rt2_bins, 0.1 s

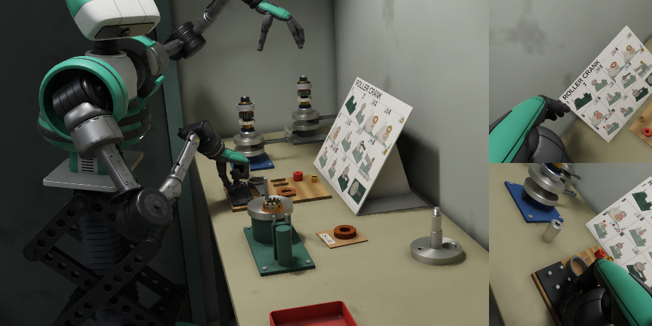R 336 76 32, 2 3 -100, 71 70 3, 0, tips 15 36 124, 16 54 126, 6 44 72, -10 40 64, -21 39 58. L 480 294 384, 0 -1 -100, -100 1 0, 96, tips 15 12 123, 21 -106 124, 4 -106 125, -13 -107 122, -28 -104 102. Base. Camera 581 -1564 660, -12 94 -32, 99 10 -8

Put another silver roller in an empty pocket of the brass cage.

0 128 128 130 128 128 128 255 128 128 128 128 128 128 128 128 127 128 128 127 128 128 127 128 128 128 128 128 128 0 128 128 128 128 128 128 128 128 128 128 128 128 128 128 128 128 128 128
